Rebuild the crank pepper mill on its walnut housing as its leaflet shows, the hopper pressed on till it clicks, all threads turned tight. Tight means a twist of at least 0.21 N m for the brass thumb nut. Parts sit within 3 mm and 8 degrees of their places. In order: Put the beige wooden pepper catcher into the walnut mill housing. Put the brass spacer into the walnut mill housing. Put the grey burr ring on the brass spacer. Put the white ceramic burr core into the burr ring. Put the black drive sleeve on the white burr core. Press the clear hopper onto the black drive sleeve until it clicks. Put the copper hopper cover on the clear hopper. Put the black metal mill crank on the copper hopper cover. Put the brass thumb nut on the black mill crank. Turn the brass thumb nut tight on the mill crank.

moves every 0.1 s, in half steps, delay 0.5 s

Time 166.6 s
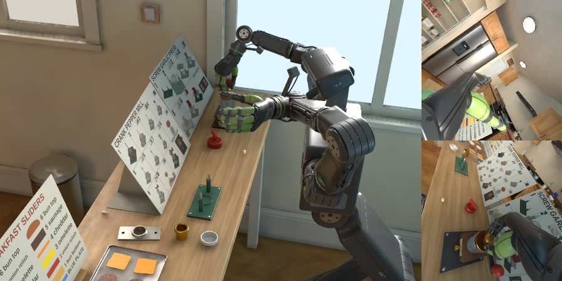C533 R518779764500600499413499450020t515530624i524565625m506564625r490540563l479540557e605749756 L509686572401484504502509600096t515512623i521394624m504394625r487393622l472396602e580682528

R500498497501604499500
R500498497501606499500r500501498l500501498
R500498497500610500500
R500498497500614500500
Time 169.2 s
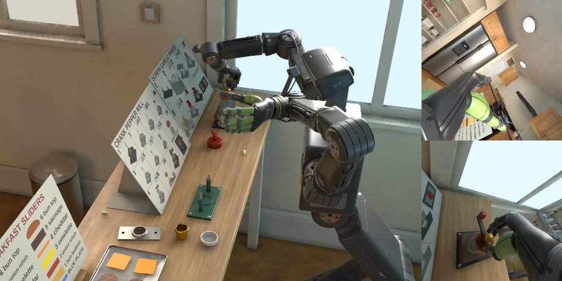C533 R517779764499600500574501567026t515527624i524567625m506567625r490543556l478542551e574724749 L508686572401484504502509600096t515512623i521394624m504394625r487393622l472396602e580682528

R503498497500386500500r500500504l500500502
R502498496500386500500r500500502l500500502
R500498497500388500500r500500502
R500498500499392501500r500500502
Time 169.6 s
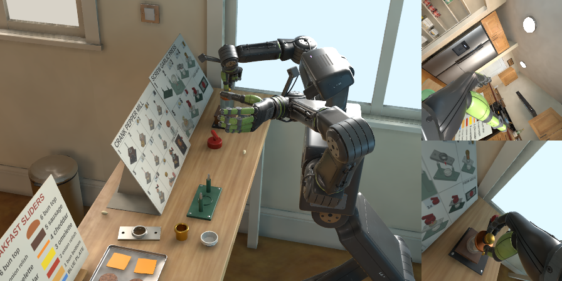C533 R517779763499600499507501600029t515525624i524569625m506569625r490542559l478541553e590735755 L508686572401484504503509600096t515512623i521394624m504394625r487393622l472396602e580682528

R499500501499396501500r500500502l500500502
R497500500499396501500r500499501
R497498500497396500500r500499501
R497496500499396501500l501499501
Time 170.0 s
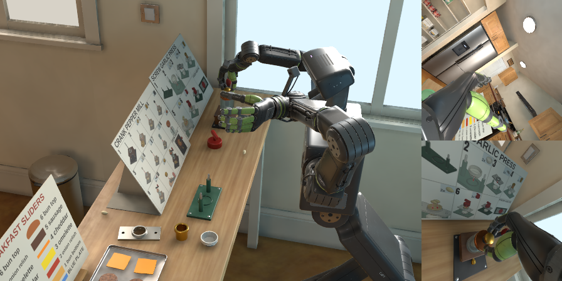C533 R518779763499600499430500571031t515524624i524570625m506570625r490541563l478540556e608752756 L509686572401484504502509600096t515512623i521394624m504394625r487393622l472396602e580682528

R499498499500394500500
R497498497500390500500
R496498498500386500500e401428495
R496498498501386501500
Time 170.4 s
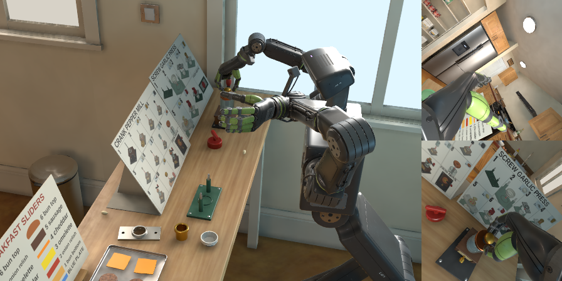C533 R518779764499600499400499491031t515524624i524570625m506570625r490541566l478540559e610754756 L509686572401484504502509600096t515512623i521394624m504394625r487393622l472396602e580682528

R496494498500402503500
R499498496499446499500
hold
R504498499500498500500
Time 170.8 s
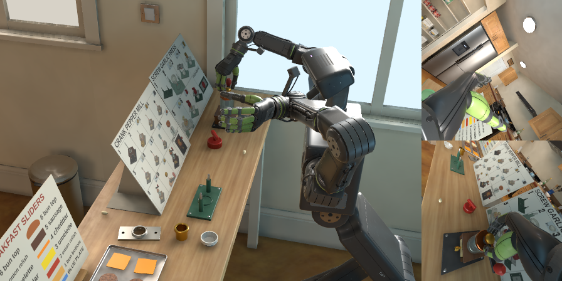C533 R518779764500600499429499430031t515524624i524570625m506570625r490540566l479539560e600745757 L509686572401484504502509600096t515512623i521394624m504394625r487393622l472396602e580682528

hold
hold
hold
R499498499t500502500i500497500m500496500
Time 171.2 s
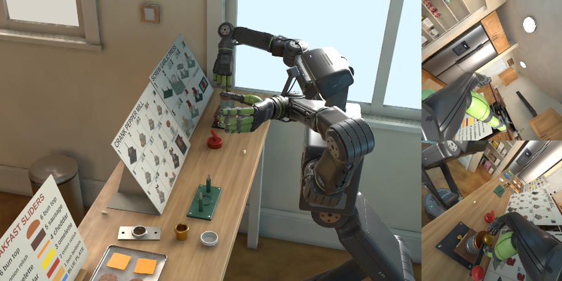C533 R517779764499600499486499401031t515524624i524570625m506570625r490540566l479539560e581736754 L508686572401484504502509600096t515512623i521394624m504394625r487393622l472396602e580682528

R499500499501502499500t500504500i500496500m500495500
R500500497501504499500i500496500m500495500
R500498497500508500500t500503500i500496500m500495500
R501498499501520501500t500498500i500496500m500499499
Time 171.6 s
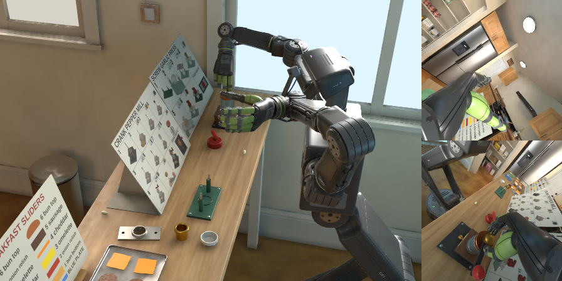C533 R518779764499600498487498401031t515524624i524570625m506570625r490540566l479539560e581736754 L508686572401484504502509600096t515512623i521394624m504394625r487393622l472396602e580682528

R501498499501536501500t500499500i499500500m500499499
R503498500500568500500t501506499i499498499m500497498r500500499l500500499
R503498500500598500500t501513497i499495498m500493498r500500497l500500497
R503498497500612500500t502517495i499492497m500491497l501500497
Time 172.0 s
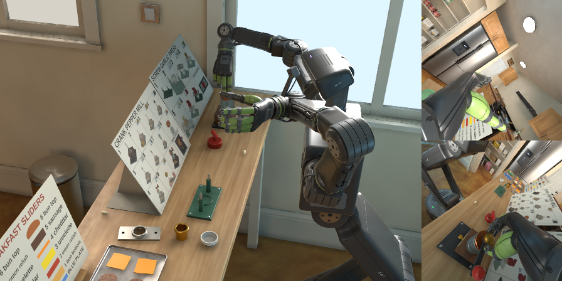C533 R518779764500600499484499401024t515527624i524566625m506565626r490540566l479539560e581736754 L508686572401484504502509600096t515512623i521394624m504394625r487393622l472396602e580682528

R503498497501614501500t502514496i499492498r500500497
R502498496501610501500t503514496i499492498m499491497r500500497l501501497
R500496494501606501500
R500496494500604500500r500500497e531532492
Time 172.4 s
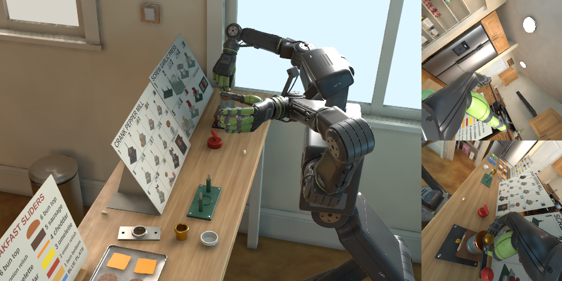C533 R518779764500600499441499419021t514529624i523566625m506565625r490540565l479539559e595742756 L508686572401484504502509600096t515512623i521394624m504394625r487393622l472396602e580682528

R499498496500604500500r500500497l500500498
R499498496500604500500
R499498496500604500500r500501497l500500498
R499498496501606499500
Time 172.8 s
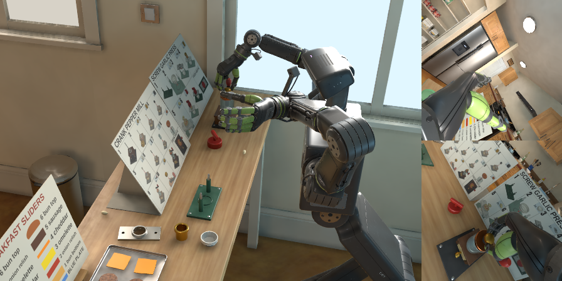C533 R518779764499600499401499488020t514529624i524565625m506564625r490540561l479540555e611754756 L509686572401484504502509600096t515512623i521394624m504394625r487393622l472396602e580682528

R499498496501610499500
R499498496501612499500r499501499l500501499
R497498497501614499500e405432496
R497498497500616497500
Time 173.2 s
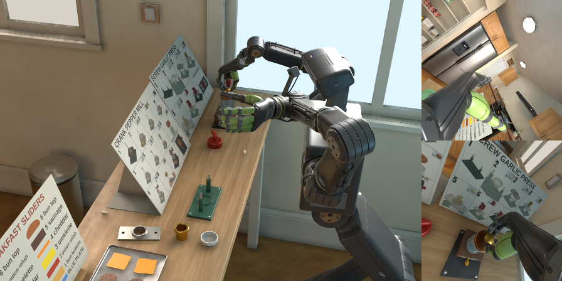C533 R518779764499600498415500552020t514529624i524565625m506564625r491540559l479540553e612755755 L509686572401484504502509600096t515512623i521394624m504394625r487393622l472396602e580682528

R497496497500616497500r500501499l500501499e401438481
R497498497502614496500e404430470
R497498497502614496500e410420458
R499496499501594499500e433438462
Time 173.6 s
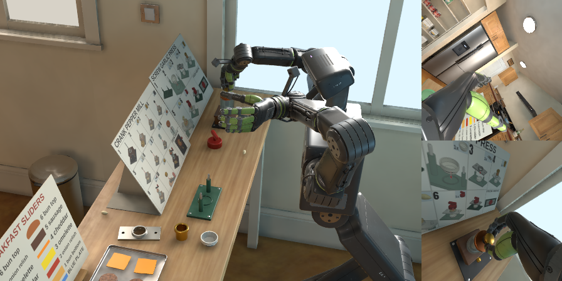C533 R518779764497600498479501598020t514529624i524565625m506564625r490541557l479540552e600746757 L509686572401484504502509600096t515512623i521394624m504394625r487393622l472396602e580682528

R497496500501550499500
hold
R499496499500502500500
hold
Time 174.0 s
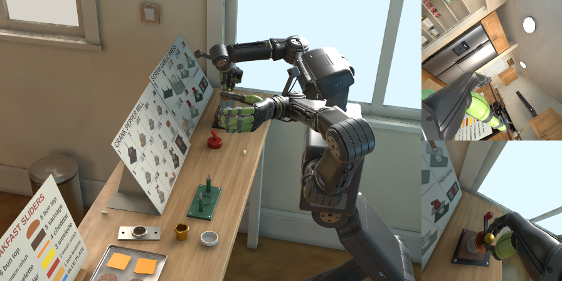C533 R518780764498600499559502581020t514529624i524565625m506563625r490542556l478542551e580732753 L509686572401484504502509600096t515512623i521394624m504394625r487393622l472396602e580682528

hold
R499496499500498500500t502508498i499496499m500495498
R499496499500494500500t500501500i500499500m500499500
R499496499500484500500t500498500i500502500m500502500
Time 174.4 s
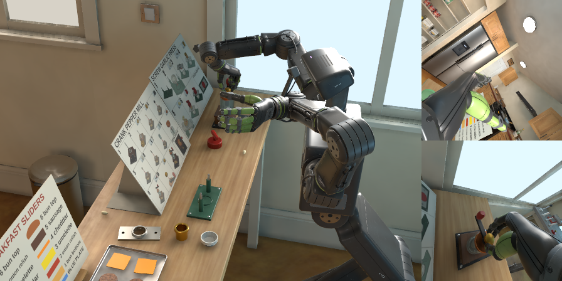C533 R518779764498600500582501558020t514529624i524565625m506564625r490542556l478542551e572724748 L508686572401484504502509600096t515512623i521394624m504394625r487393622l472396602e580682528

R499496499500468500500t500496500i500504500m500504500
R500498497499434499500e545504515
R501500499499402499500t500498500i500502500e570528527
R502498496500388500500e586562534
R502498496501386501500m500502500r500499502l500499501e595588533
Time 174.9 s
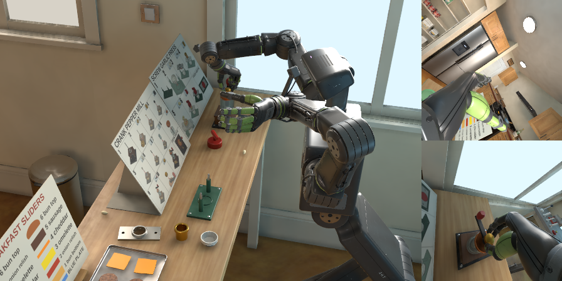C533 R518779764498600500581501559021t514529624i523565625m506564625r490542556l478542551e572724748 L508686572401484504502509600096t515512623i521394624m504394625r487393622l472396602e580682528

R503498497501386501500t501499500r500499504l500498504
R503498500500386500500l500499503
R501498499500386500500
R500498497500386500500i500501500r500500504l501498503
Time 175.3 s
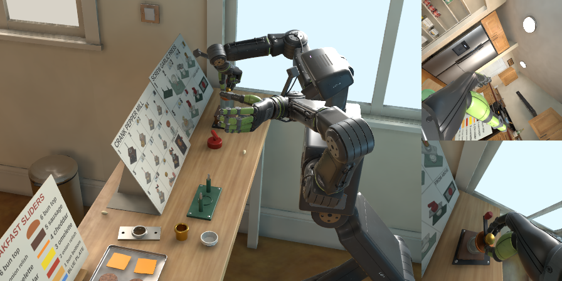C533 R517780764498600499536502593028t514525624i524569625m506568625r490542556l478542551e586731754 L508686572401484504502509600096t515512623i521394624m504394625r487393622l472396602e580682528

R500498497500388500500l501498503
R500498500500394500500r500500504l501498503
R500500500499396501500
R499500499499396501500r500500502l500500502
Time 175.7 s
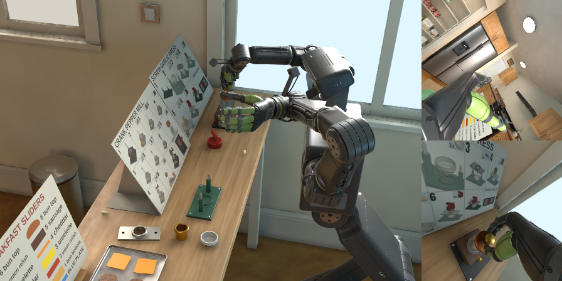C533 R518779764498600498454501589030t514524624i524569625m506570625r490541560l478540554e605749756 L509686572401484504503509600096t515512623i521394624m504394625r487393622l472396602e580682528

R499498499499396501500r500500502
R497496500500394500500
R497498500500392500500l500501501
R497498500500390500500
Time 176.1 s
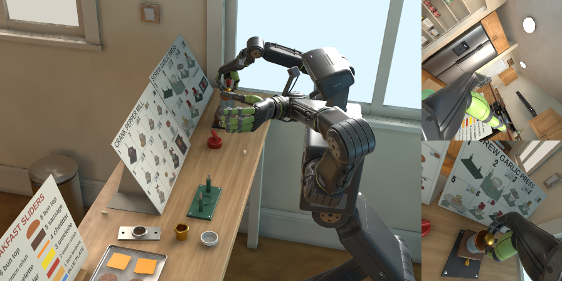C533 R518779764499600499404500528031t514524624i524570625m506570625r490541564l479538557e612757755 L509686572401484504502509600096t515512623i521394624m504394625r487393622l472396602e580682528

R497498500500386500500e400428494
R497496497500386500500r500499500
R497494497499406501500
R499500496500450500500
